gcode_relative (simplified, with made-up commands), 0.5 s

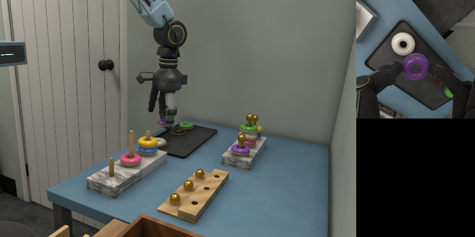R 710 245 87, -2 3 -100, -53 85 4, 48, tips 0 -37 176, 30 113 167, 0 35 178, -30 109 169. Camera 1001 -638 367, -26 92 -28, 96 28 5

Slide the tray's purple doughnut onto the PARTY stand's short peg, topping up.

G91 G1 X-7.5 Y-107.4 Z47.9 A0.1 B-0.1 C1.1 S32.4
